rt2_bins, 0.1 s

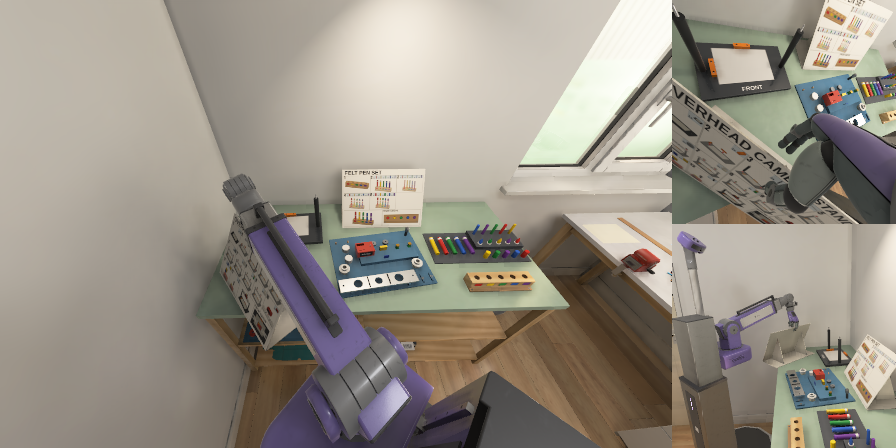R 550 -107 1090, 5 45 -89, -11 -88 -46, 49, tips 15 16 122, 23 79 123, 6 80 123, -9 31 78, -18 32 70. Base. Head -49 44. Camera 11 109 1667, 48 -54 -69, -75 -66 0

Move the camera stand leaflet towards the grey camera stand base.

0 128 129 126 128 128 128 120 128 128 128 128 128 128 128 128 128 128 128 128 128 128 128 128 128 128 128 128
